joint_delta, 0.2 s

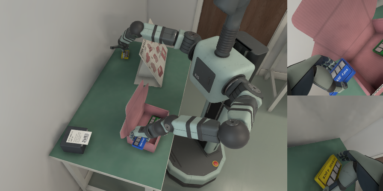R joints 104 37 -40 75 5 -17 74, 283 -709 803, 0 -1 -100, -46 -89 1, 81, tips 13 -25 94, 17 98 99, 3 101 98, -11 100 97. L joints 117 34 50 111 27 4 -64, 500 78 919, 1 0 -100, -67 75 0, 51, tips 12 -8 105, 18 -71 105, 3 -72 106, -11 -72 102. Torso joints 723. Base. Camera 705 543 1830, -28 -59 -76, -90 43 0

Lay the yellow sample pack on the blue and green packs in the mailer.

R480506514489502504506500t500504503i500494503m500496502r500493504 L485452536566528584580485t501487499i500506500m500504499r500502500 T501 B500500500
